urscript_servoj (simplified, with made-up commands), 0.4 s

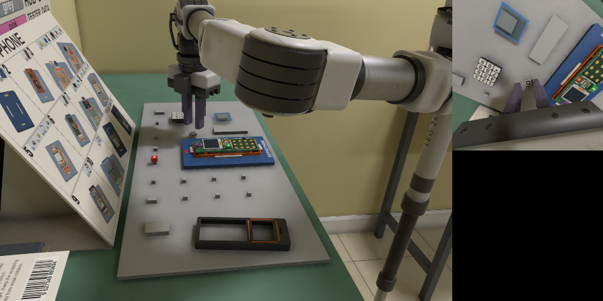R joints -23 98 87 106 82 90 52, 661 -246 43, 1 -1 -100, -70 71 -1, 24. Torso joints 526. Camera 702 520 381, -13 -87 -47, -99 14 3
servoj([-0.4062, 1.7132, 1.5244, 1.8517, 1.4284, 1.5682, 0.9159])
rq_move(199)
set_torso([0.526])

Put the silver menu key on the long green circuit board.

servoj([-0.4044, 1.7000, 1.5417, 1.8494, 1.4378, 1.5587, 0.9102])
